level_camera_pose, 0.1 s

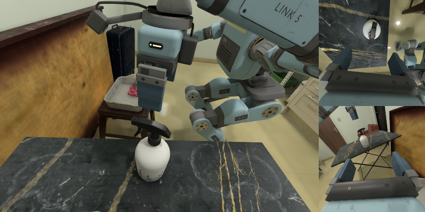R 40 259 821, -27 0 -96, -96 12 27, 94. L 14 144 234, 0 100 0, 27 0 96, 94. Camera 1171, 6 63 77, 99 -10 0
R510565455473500404404512527094 L504536308500600500527500596094

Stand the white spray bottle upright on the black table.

done
